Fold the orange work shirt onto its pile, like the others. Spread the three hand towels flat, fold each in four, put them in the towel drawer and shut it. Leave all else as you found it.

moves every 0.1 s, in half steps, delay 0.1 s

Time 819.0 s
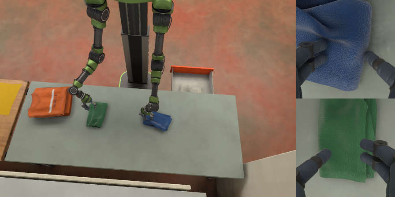C566 R385921410518593469402520502042t500470646i512529647m488529647e401856502 L506945399510599490403512521055t500536645i512464647m488464647e525853480

L502506501t500496500i500504500m500503500
L504504500t500486497i500511498m500511498
L506502501500500500500t500476494i500519496m500519496
L509502500t500473491i500522494m500523494
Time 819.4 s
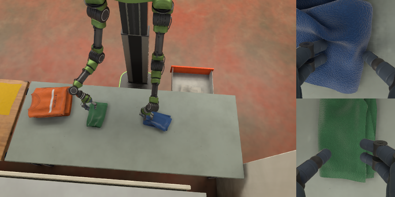C566 R385921410518593469402520502042t500470646i512529647m488529647e401856502 L506945399510599490403512521044t500529644i512469646m488468646e525853479

L508502502t500478492i500520495m500521495
L508502502t500488497m500514498
L508502502t500497501i500507500m500507500
L508502502t500502503i500503501m500502501
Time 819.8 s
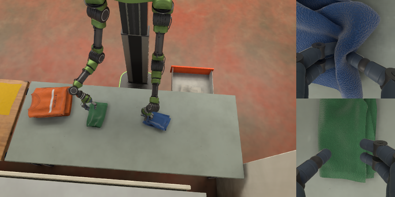C566 R385921410518593469402520502042t500470646i512529647m488529647e401856502 L507946399510599490403512521008t500509639i512484643m488485643e525853479

L509502500t500501503i500503501m500502501
L511504501t500502503i500501501m500500501
L511504501t500496500i500505499m500504500
L511504501t500494498i500506499m500505499
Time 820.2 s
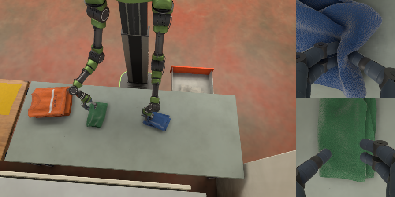C566 R385921410518593469402520502042t500470646i512529647m488529647e401856502 L508945398510599490403512521010t500513642i512485644m488486644e526852479

Lt500486494i500512496m500510497
L507504504t500484492i500514495m500512495
Lt500482491i500515494m500513495
Lm500513495
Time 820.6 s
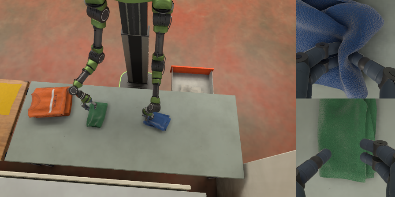C566 R385921410518593469402520502042t500470646i512529647m488529647e401856502 L509945398510599490403512521006t500511642i512488644m488488643e526852479

hold
hold
L503506504
Lm500513495
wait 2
R502494501 L503500504
R502480501e499482497 L503486504e500480496
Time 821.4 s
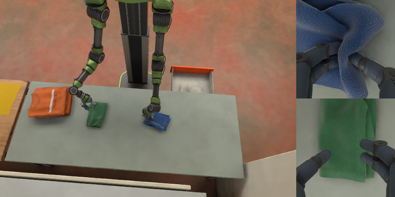C566 R385921410518593469402520502042t500470646i512529647m488529647e401856502 L509945398510599490403512521006t500511642i512488644m488489643e526852478

R502462501e499464497 L503468504e500462496
R502448501e499450497 L503452504e500448496
R501444503e499448497 L503444504e501446498
R502448505e499448497 L503448504e500446496
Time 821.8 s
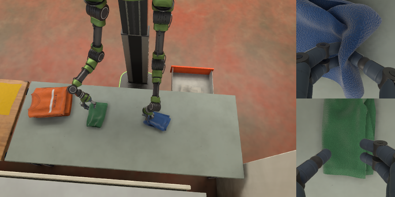C566 R385913410518593469402520502042t500470646i512529647m488529647e401849502 L510938398510599490403512521005t500511642i512488644m488489644e526845479

R501462503e497456496 L503462504e500452491
R501480503
hold
hold
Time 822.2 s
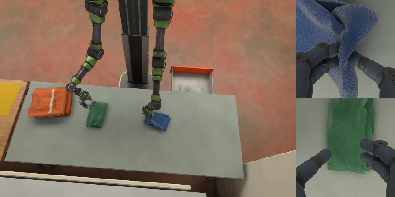C566 R385908410518593469402520502042t500470646i512529647m488529647e401844502 L510934398510599490403512521005t500511642i512488644m488489644e526840478

L500496500
hold
hold
L505488503
L511476501
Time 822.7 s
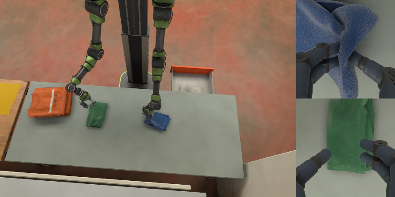C566 R385908410518593469402520502042t500470646i512529647m488529647e401844502 L510934398510599490403512521005t500511642i512488644m488489644e526840479

L519460499
L524448497
L527440497
L527438497
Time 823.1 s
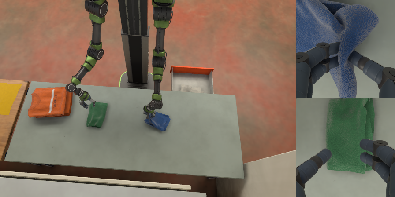C566 R385908410518593469402520502042t500470646i512529647m488529647e401844502 L513927397510599490403512521005t500511642i512488644m488489644e528842482

L527440497
L528440495
L531440494
L535442494500498500500
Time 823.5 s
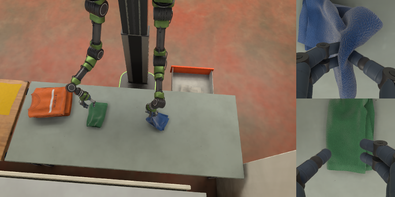C566 R385908410518593469402520502042t500470646i512529647m488529647e401844502 L518916396510599490403512521005t500511642i512488644m488489644e529842484

L539446496499498497500
L543450496499496497500
L546452495497496496500
L546452495t500482492
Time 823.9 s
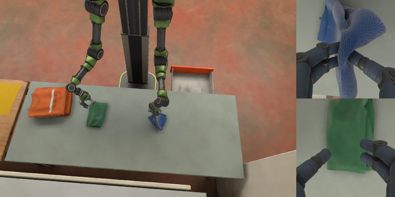C566 R385908410518593469402520502042t500470646i512529647m488529647e401844502 L525907395511599490403513520005t500511642i512488644m488489644e531843484

L546452495496498498500
L549454495497496496500i500514495
L549454495497496496500t500482491i500515494m500514494
L549454495497496496500i500516494m500515494
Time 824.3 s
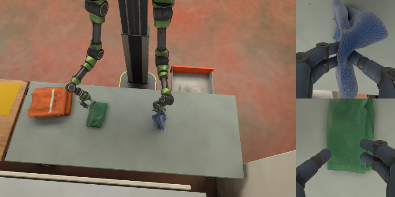C566 R385908410518593469402520502042t500470646i512529647m488529647e401844502 L533898394513598488403515518005t500510642i512488644m488488644e534842483

L549456497497496496500
L552458501495496497500
L554462505495496497500
L555464507495496497500t500481490
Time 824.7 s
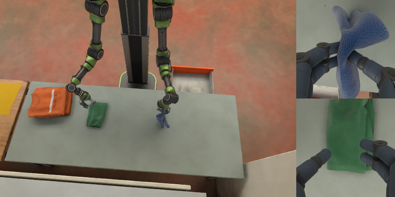C566 R385908410518593469402520502042t500470646i512529647m488529647e401844502 L542891393515598486403517515005t500510642i512489645m488489644e536842483

L557468508494496494500
L557468508494496494500
L558470511493496496500i500516493
L559470509493496496500
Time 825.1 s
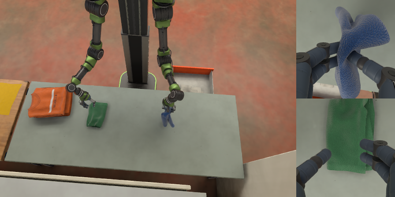C566 R385908410518593469402520502042t500470646i512529647m488529647e401844502 L552885394518597483403520512005t500510642i512488645m488488644e539842484

L558470511493496496500
L556470510495496497500
L547474510495496497500
L537480507
